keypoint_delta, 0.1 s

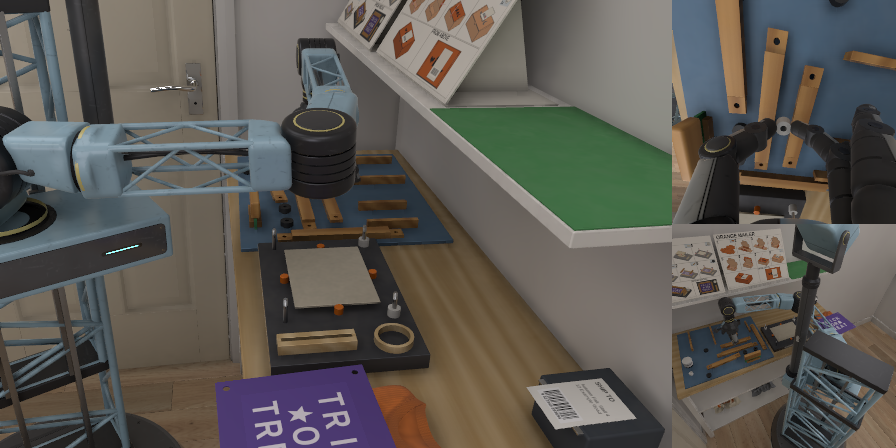R -29 535 1337, 1 100 1, 96 -2 27, 17, tips 0 -22 176, 30 102 174, 0 18 178, -30 96 176. Base. Camera 621, 2 45 89, 100 -4 0

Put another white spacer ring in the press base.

R486494439511500499481501495t500507498i500506495m500490497r500500500 B500500500
